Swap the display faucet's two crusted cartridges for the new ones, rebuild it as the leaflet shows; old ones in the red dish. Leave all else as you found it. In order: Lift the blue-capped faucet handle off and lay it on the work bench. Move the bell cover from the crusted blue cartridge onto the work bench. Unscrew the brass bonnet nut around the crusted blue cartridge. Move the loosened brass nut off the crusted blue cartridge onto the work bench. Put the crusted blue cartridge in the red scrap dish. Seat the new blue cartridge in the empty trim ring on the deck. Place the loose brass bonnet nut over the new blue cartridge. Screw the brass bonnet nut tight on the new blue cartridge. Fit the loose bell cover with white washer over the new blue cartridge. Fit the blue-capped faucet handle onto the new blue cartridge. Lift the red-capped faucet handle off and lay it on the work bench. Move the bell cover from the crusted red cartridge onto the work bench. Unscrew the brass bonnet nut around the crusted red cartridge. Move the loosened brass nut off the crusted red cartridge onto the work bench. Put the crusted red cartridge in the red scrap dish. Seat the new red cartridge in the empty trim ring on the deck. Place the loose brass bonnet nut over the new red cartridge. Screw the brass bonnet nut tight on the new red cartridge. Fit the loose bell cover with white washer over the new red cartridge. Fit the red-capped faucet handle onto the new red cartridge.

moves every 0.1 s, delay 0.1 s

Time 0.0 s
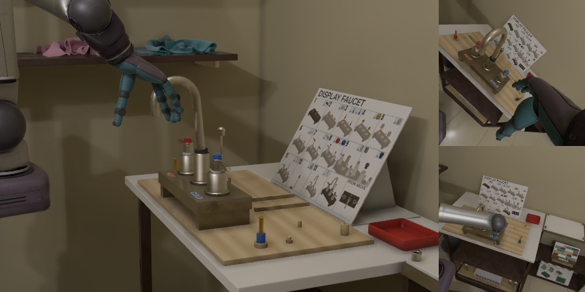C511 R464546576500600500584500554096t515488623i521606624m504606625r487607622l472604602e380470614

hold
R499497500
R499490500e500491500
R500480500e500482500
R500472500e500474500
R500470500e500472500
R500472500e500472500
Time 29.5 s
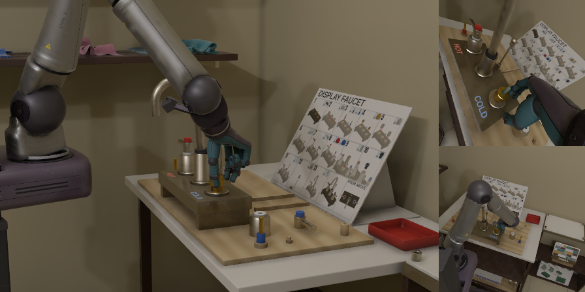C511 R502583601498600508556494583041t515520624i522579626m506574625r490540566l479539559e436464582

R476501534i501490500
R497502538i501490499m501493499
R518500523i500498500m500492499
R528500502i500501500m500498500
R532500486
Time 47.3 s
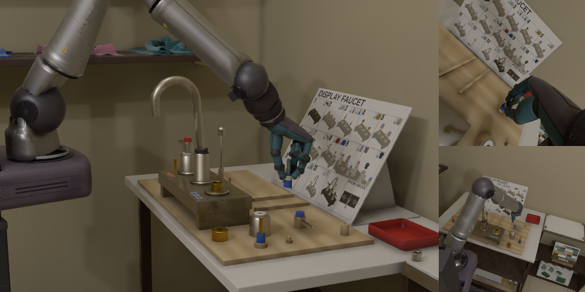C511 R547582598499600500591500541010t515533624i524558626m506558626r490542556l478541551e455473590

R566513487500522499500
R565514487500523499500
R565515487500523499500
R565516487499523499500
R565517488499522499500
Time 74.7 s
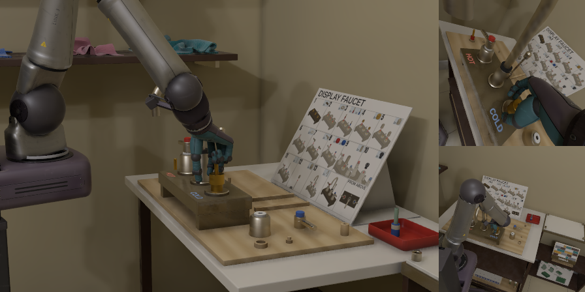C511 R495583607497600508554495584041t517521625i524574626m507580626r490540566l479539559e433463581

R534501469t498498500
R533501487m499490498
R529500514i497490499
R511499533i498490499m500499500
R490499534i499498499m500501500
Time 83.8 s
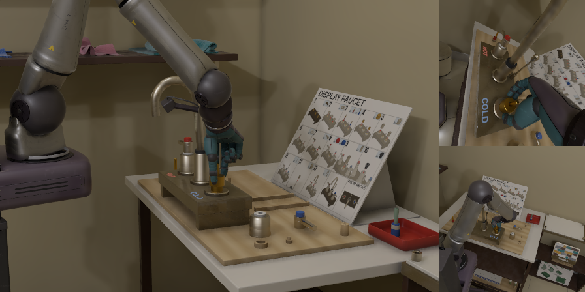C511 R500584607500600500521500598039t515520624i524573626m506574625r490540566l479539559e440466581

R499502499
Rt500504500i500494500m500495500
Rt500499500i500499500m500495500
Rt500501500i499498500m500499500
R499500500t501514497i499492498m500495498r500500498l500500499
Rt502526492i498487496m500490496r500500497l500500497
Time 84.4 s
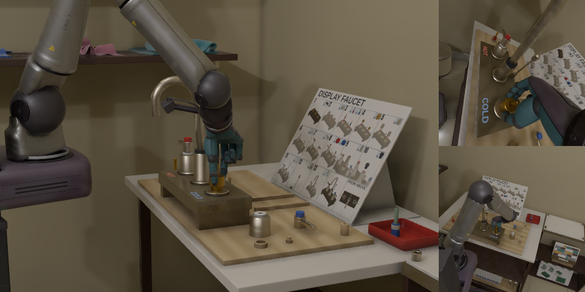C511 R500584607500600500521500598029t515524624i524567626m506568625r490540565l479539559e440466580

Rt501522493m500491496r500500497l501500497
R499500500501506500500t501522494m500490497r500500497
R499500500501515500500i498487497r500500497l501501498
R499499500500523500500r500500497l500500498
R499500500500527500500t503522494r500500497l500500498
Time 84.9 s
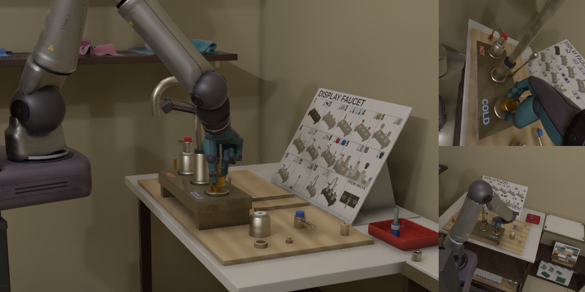C511 R500584607500600500534500594026t513525624i524566626m506568625r490540561l479540555e438465581

R500500500500528500500t505524493i498487496m500489496r500500497l500500498
R500500499500528500500t508528491i498487495m499487495l500501498
R500500499499522499500t510531489i497486495m499485494r500501498l500501498
Rt512531489i497486495
R501499499500506500500r499501499l500501499
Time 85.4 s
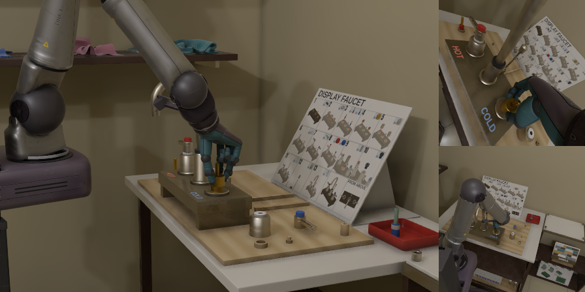C511 R500585608500600500563500578025t509526623i525565625m506568625r491541557l479540552e432463584

R501499499500502500500t514530489r499501499
hold
hold
Rt510521494i497490497m499490496r500501500
Rt502505499i499498499m500497499r500501500
Rt500498500i500501500m500501500r500499500
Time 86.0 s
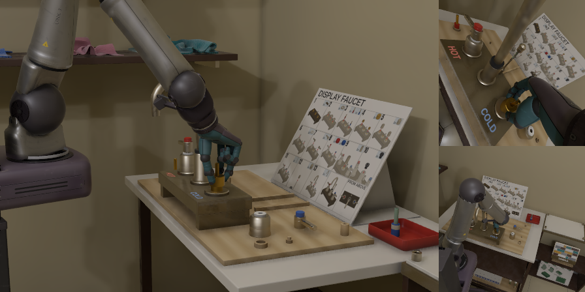C511 R500584608500600500564500577026t509526624i525565625m506568625r490542557l478541551e432462584

Rt500497500i500503500m500503500r500499500
Rt501494500i500507500m500506500r500499501l500500501
R499500499t504482500i501520500m500518500r500500504
Rt504482501i499520500r500499504l501498505
Rt504489501i498512500r500499506l500499503
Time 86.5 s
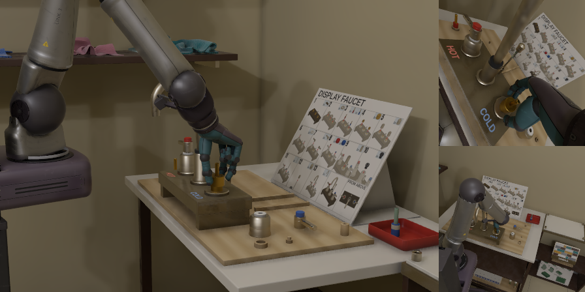C511 R500584607500600500564500576060t512509624i526585626m506584626r490540560l478540553e432462584

Rt502497500
Rr500501503l500500502
Rt501500500r500500502
Rr500500502
R499496500l500500502
R500488500
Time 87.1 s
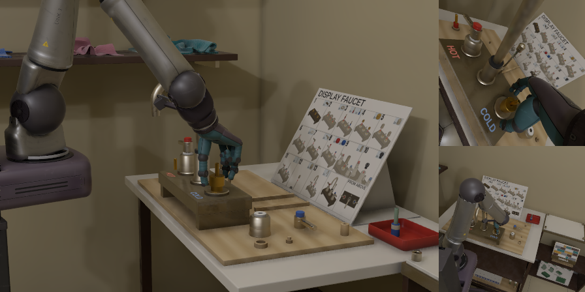C511 R500584607500600500564500576067t515506625i524588626m506587625r490540566l478540558e432462584

R501476499
R504464496l501500501
R509459491500499500500
R518466481
R527481472500498500500
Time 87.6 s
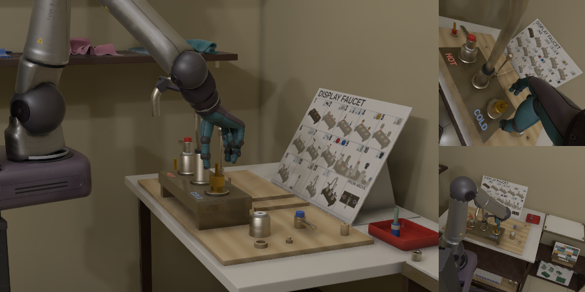C511 R503572605500600500564500577067t515506625i524588626m506587625r490540566l479540559e424460588

R535501465
R538518463500498500500
R536531465500498500500
R532540468500498500500
R526546474500498500500
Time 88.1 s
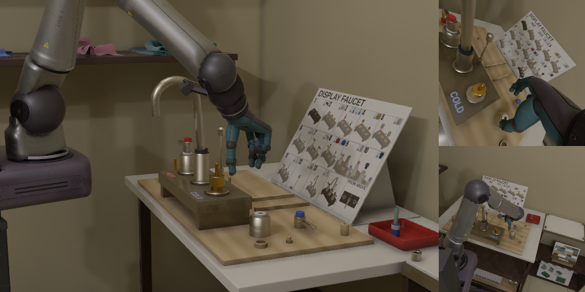C511 R517578591500600500562500579067t515506625i524588626m506587625r490540566l479540559e440467579

R519546480
R511538488
R505527494
R501514498
hold
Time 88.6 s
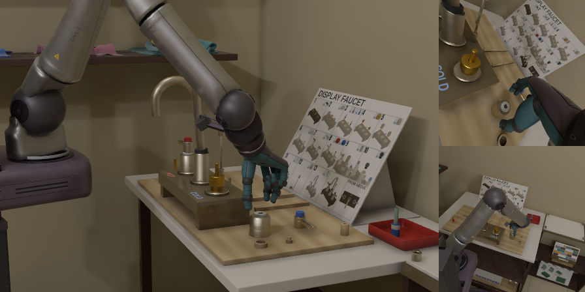C511 R523593585499600500561500579067t515506625i524588626m506587625r490540566l479540559e452476571

hold
hold
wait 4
R499505501t500504500i500496500m500495500
R499511501e507506498
R499520500t500504500i500496500m500495500e511510494
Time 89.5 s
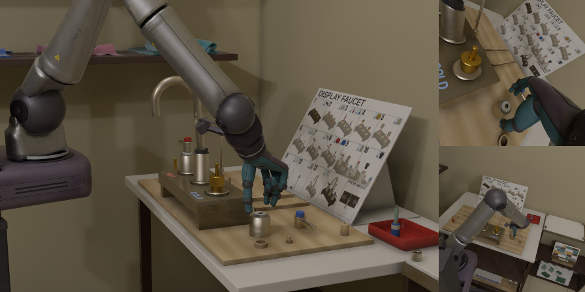C511 R523595585500600500561500579061t515509625i524585626m506584625r490540566l479540559e452476570

R499524500t500504500i500496500m500495500e513513492
R499523500t500504500i500496500m500495500e512513491
R499518500t500504500i500495500m500495500
R499510500t500504500i500495500m500495500
Rt500504500i500495500m500495500
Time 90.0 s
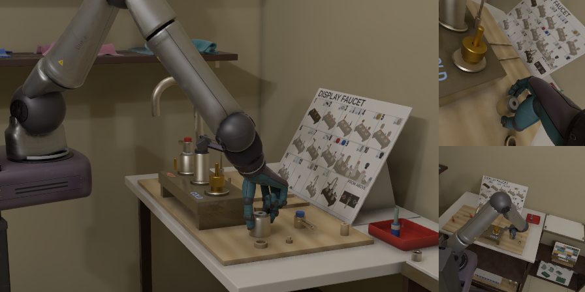C511 R523603585500600500561500579048t515514625i524578626m506576625r490540566l479540559e457481567

Rt500504500i500494500m500495500
Rt500504500i500494500m500495500
Rt500501500i500494500m500500499
Ri500498500m500499500
Rt500508499i499497499m500496499r500500499
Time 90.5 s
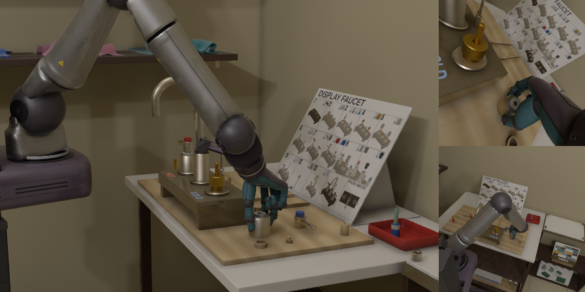C511 R523603585500600500561500579041t515516625i524572626m506573625r490540566l479540559e457481567

Rt501515497i499494498m500492498r500500497l500500498
R499495500t501519496i499491498m500491497
R498489500r500500497l501500497
R497476502i499490498m500490497r500500497
R495464504t501518497r500500497l501500498
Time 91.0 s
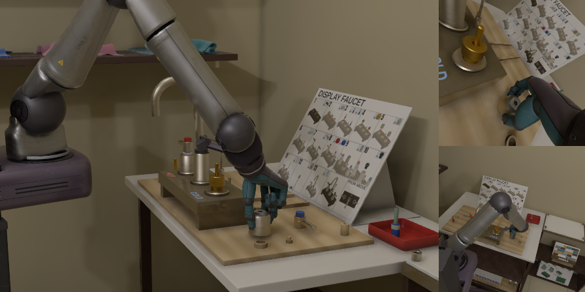C511 R523601585500600500561500579038t515518624i524571625m506572625r490540562l479540556e455479568

R491452509r500500497l500500498
R485446513
R479444519i499491498r500501497l500500498
R474445523
R470449528t502519496l500501498
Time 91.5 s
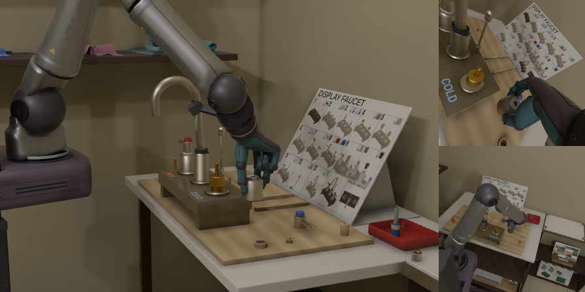C511 R517580591500600500561500579038t515518624i524571625m507572625r491540558l479540553e441467579

R467454531500499500500
R464461533r499501499
R464470534
R469487529r500501499l500501499
R477503521
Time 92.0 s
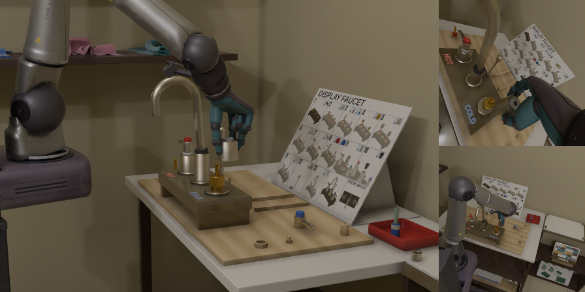C511 R503565605501600500560500580038t515518624i524571625m507572625r490541557l478541552e421459590

R487517511
R494522505r499502499
R498521501
R499517500
hold
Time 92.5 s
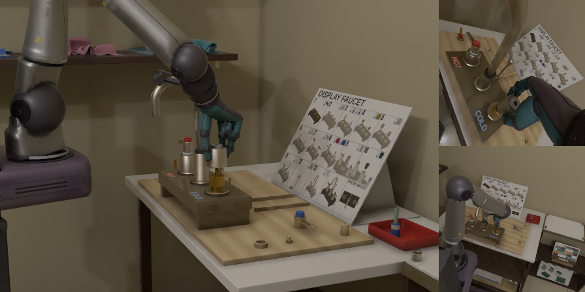C511 R500572608500600500560500580038t515518624i524571625m507572625r490543556l478542551e424459589

hold
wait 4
R500500499
hold
hold
hold
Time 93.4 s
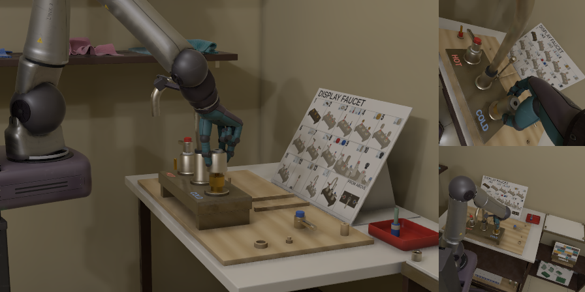C511 R500574607500600500560500580038t515518624i524571625m507572625r490543556l478542551e425460589

hold
R499500500
R499502500
R500504501
R500506501
R500506501
R500506500
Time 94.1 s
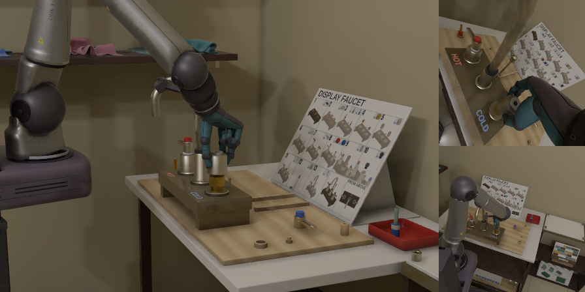C511 R500576608500600500560500580038t515518624i524571625m507572625r490543556l478542551e426460588

R499506499
R499506499t503519496m499490497
R499506500
R499507500
R499507500
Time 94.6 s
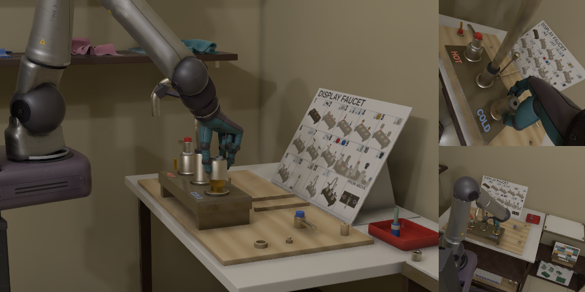C511 R500579608500600500560500580038t516518624i524571625m506571625r490543556l478542551e429461587

R499507500
R500506500
R499506500
R499506499
R499507499t500519496m500491497
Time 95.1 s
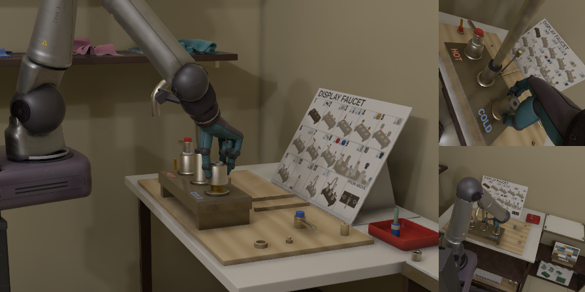C511 R500582608500600500560500580038t517518624i524571625m506571625r490543556l478542551e431462585

R499507499
R499506500
R499506500
R499506500
R500505500
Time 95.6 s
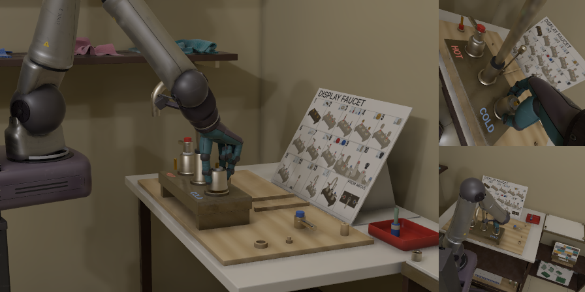C511 R500585608500600500560500580038t516518624i524571625m506571625r490543556l478542551e433463584

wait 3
R499500499t501514498i499494499m500493498
Rt500505500i500498500m500498500
Rt500499500i500501500m500501500
Rt500497500i500503500m500503500
Rt500495500i500505500m500505500
Rt500491500i500512500m500512500r500498504l501498502
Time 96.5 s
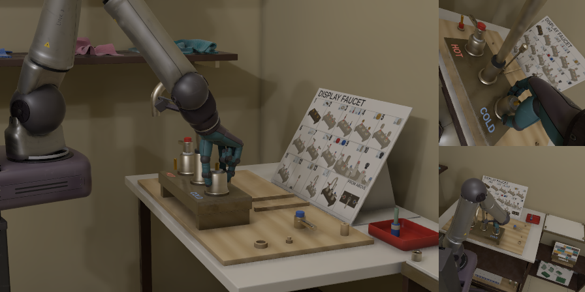C511 R500585608500600500560500580043t516515625i524574626m506574626r490543556l478542551e434463583

Rt500495500i500509500m500509500r500499504l501497503
Rr500498507l500499504
Rr500500504l500499503
Rt500501500r500500504
R499499500r500500502l501500502
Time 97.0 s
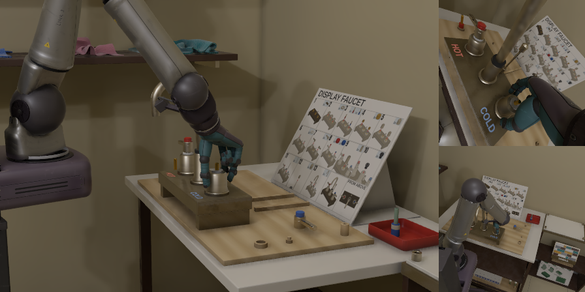C511 R500585608500600500560500580059t516509625i524583626m506584626r490541562l478539556e434463583

R499494500r500500502l501500502
R499487500r500500502
R500477500l500500502
R501469500r500499501
R508465498
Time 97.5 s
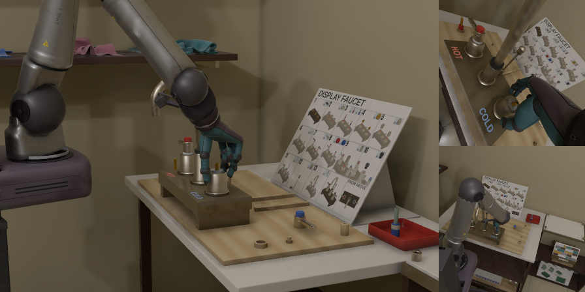C511 R501581608500600500560500580058t516510625i524583626m506584626r490541566l478539558e429461586

R517467495
R535480491
R550496488
R559513486
R562524485
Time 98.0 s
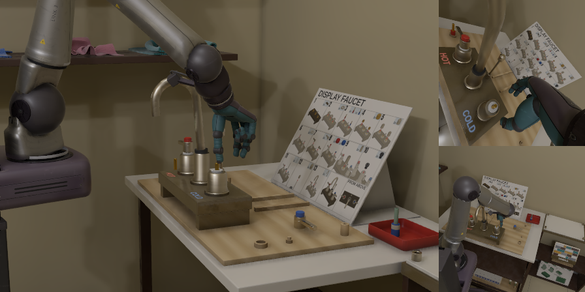C511 R513572605500600500560500580058t516510625i524583626m506584626r490540566l478539559e435463585

R560532485
R558536486
R554540487
R549542488
R537537490
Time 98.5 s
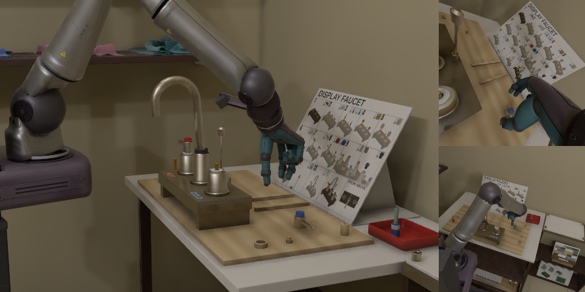C511 R537586599499600500560501580058t516510625i524583626m506584626r490540566l478539559e459479578

R524529494
R511517497
hold
hold
hold
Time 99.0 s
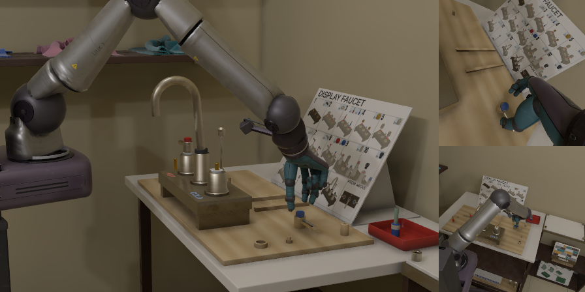C511 R546596596500600500560500580058t516510625i524583626m506584626r490540566l478539559e466486576

hold
hold
hold
R498499501
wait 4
R499505500t499505500i499495500m500495500
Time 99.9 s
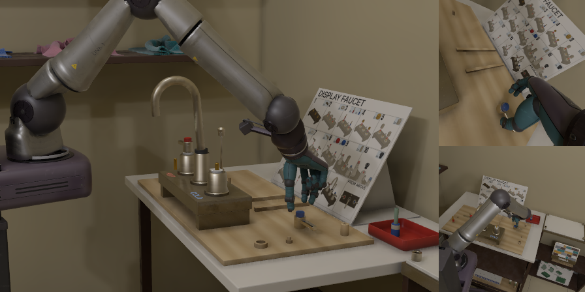C511 R546596597500600500560500580058t516510625i524583626m506584626r490540566l478539559e466486576

R499512499
R499521499t500504500i500495500m500495500
R499525499t500504500i500495500m500494500
R499524500t500504500i500494500m500495500
R499518500t500504500i500494500m500494500
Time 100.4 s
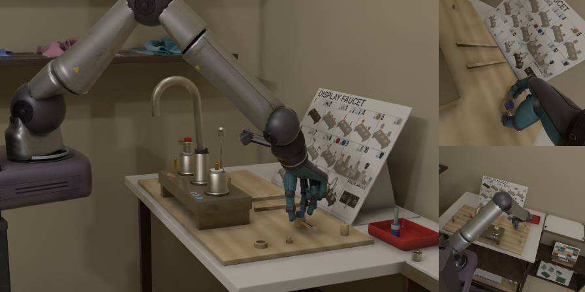C511 R546604597500600500560500580043t515517625i524575626m506575626r490540566l478539559e469490574

R499510500t500504500i500494500m500494500
Rt500505500i500494500m500494500
Rt500505500i500494500m500494500
Rt500505500i500494500m500494500
Rt500505500i500494500m500494500
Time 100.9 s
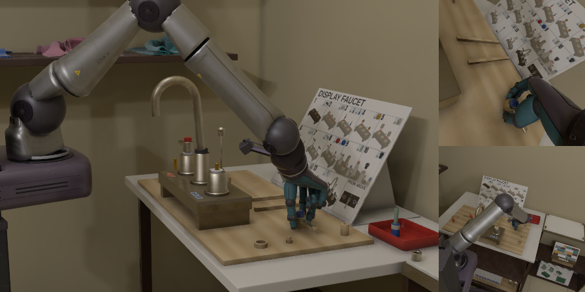C511 R546606596500600500560500580027t515524625i524565626m506566626r490540566l478539559e470492573

Rt500506500i500494500m500494500
Rt500506500i500493500m500499500
Rt500506499i500499499m500500499
Rt501511497i499494498m500493497r500500499
Rt502518494i498490496m500488495r500500497l501500497
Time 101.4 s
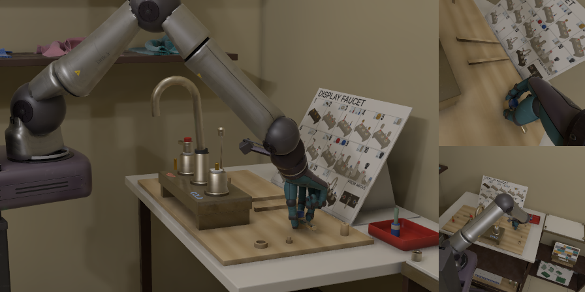C511 R546606597500600500560500580018t515529625i524561626m506563626r490540565l478539559e470492573

Rt502519494i498487496m499487495
Rt501519494i498488496r500500497
R499494500r500500497l501501498
R499489499l501501498e497494506
R499483499t501520493r500500497l500501498
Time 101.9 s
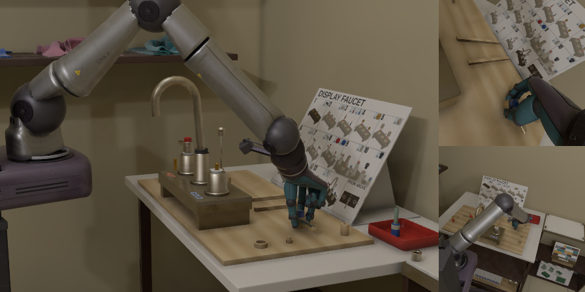C511 R546605597500600500560500580016t516529624i524560626m505562625r490540561l479540555e470491574

R497478500t502523492i497488496m500488495l500500498
R489471502t502525491i497486495m500487494r500501497l500500498
R479463505m500486494l500501498
R466455508501500499500t502526490r500501498
R455451511t502527489r500501498l500501499
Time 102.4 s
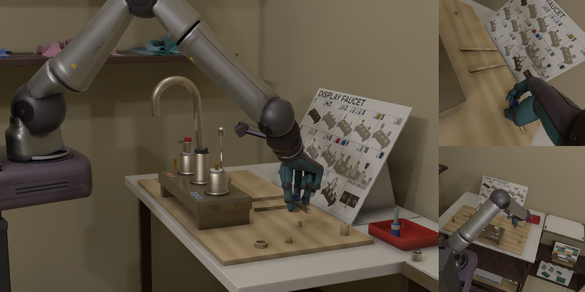C511 R541593598500600500560500580016t515529624i524560626m506562626r490541558l478541552e462482577

R448451512500500498500i497486494l500501499
R444453513m499486493r500501499
R443455513500500499500r500502499
R442457513500500499500
R441460513500500499500
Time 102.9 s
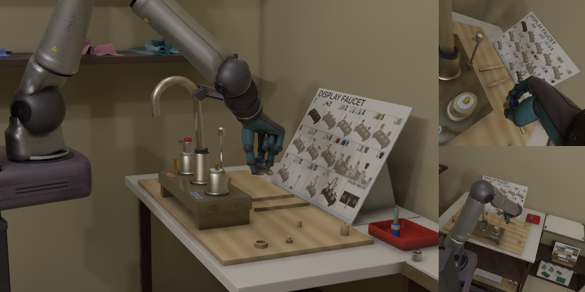C511 R519574603503600500560498580016t515530624i523560625m505561625r490543556l478542551e437464583

R442465513500500499500
R452477511
R465489508
R481498504
hold
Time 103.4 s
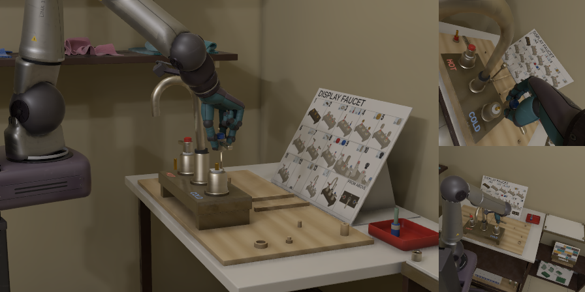C511 R500565607504600500560497580016t515530624i523560625m505561625r490543556l478542551e417458592

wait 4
R500499499
hold
hold
R500501499
R500503499
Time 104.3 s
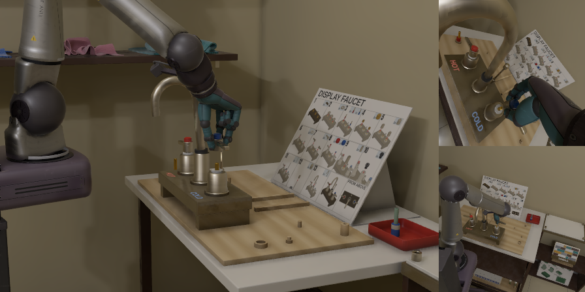C511 R500565607504600500560497580016t515530624i523560625m505561625r490543556l478542551e417458592

R500505500
R499506500
R499507500t501527490m500486494
R499507500
R499507500
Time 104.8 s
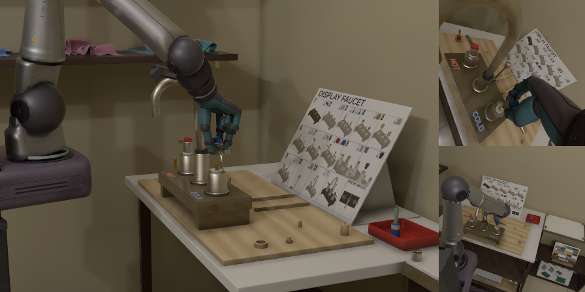C511 R500568607504600500560497580016t514530624i523560625m505562626r490543556l478542551e419458591

R499507500
R499507500
R499507500
R499507499
R499507499
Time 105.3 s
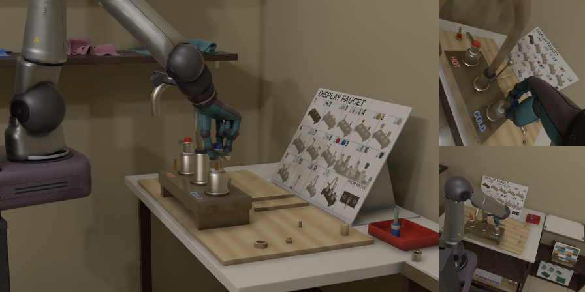C511 R500571608504600500560497580016t514530624i523560625m505562626r490543556l478542551e421459589

R499507499
R500506500
R500506500
R500507500
R499507499
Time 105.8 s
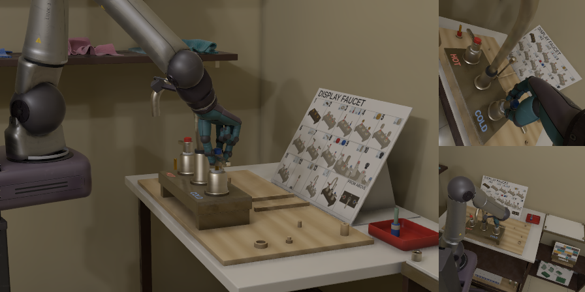C511 R500574608504600500560497580016t514530624i523560625m505562626r490543556l478542551e424460588

R499507499
R499506499
hold
hold
hold
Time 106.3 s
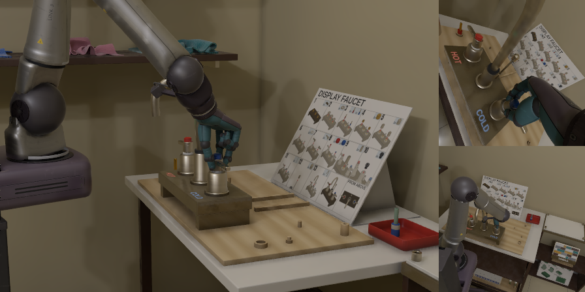C511 R500576607504600500560497580016t514530624i523560625m505562626r490543556l478542551e426460587

Rt502519494i499490497m500490496
Rt500506499i500497499m500497499
Rt500499500i500501500m500501500
Rt500497500i499503500m500503500
Rt500495500i500506500m500505500
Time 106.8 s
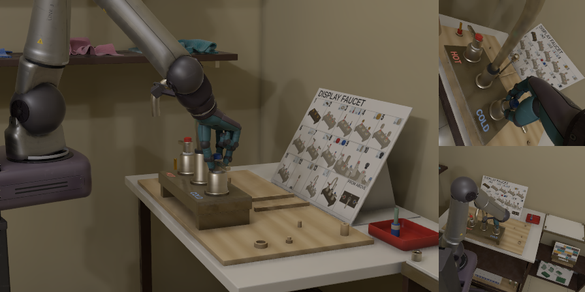C511 R500576607504600500560498580021t514527624i523562626m506564626r490543556l478542551e426460587

Rt500485499i500517499m500516499r500499502l500499501
R500500500t501489500m500513499r500498506l501498505
Rt501494500i500509500m501508499r500498504l500498504
Rm501501500r500498506l501499506
Rr500499505
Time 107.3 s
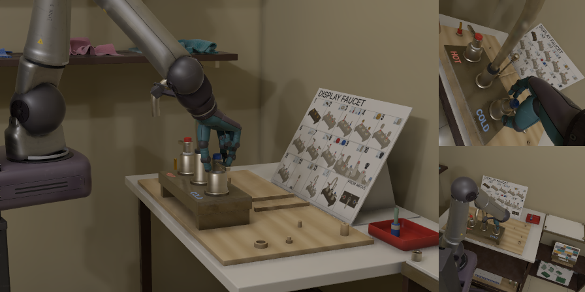C511 R500577607504600500560498580047t515516624i523578625m506578625r490541561l478540556e426460587

Ri500499500l501499504
Rl500500502
R499498500r500500501l500500501
R499493500
R499485500
R499475499
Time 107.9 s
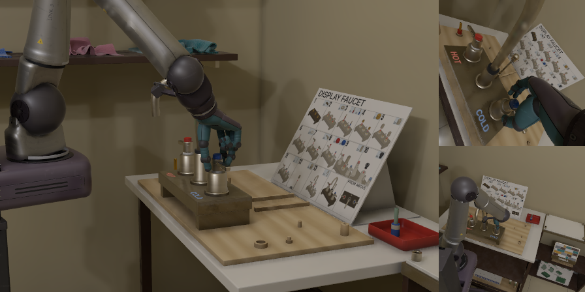C511 R500576607504600500560498580047t515516624i523577625m507578625r490540566l479539560e424460588

R501468500
R510467504
R522472510
R539482517
R551492523
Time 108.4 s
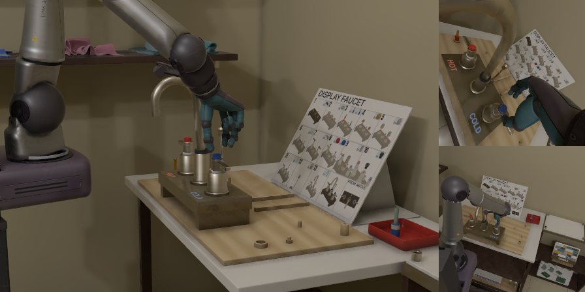C511 R506563610504600500560498580046t515516624i523577625m507578625r490540566l479539560e421459591

R559499529
R561504532500502499500
R557506534500507499500
R552507535501513499500
R546507538501518500500
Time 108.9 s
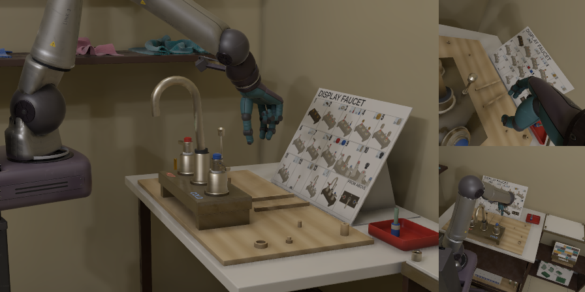C511 R528564621504600500563498577046t515516624i523577625m507578625r490540566l479539560e440465591

R539506541501522500500
R529505547500523500500
R517503551500524500500
R504501554500524500500
R492500554500524500500
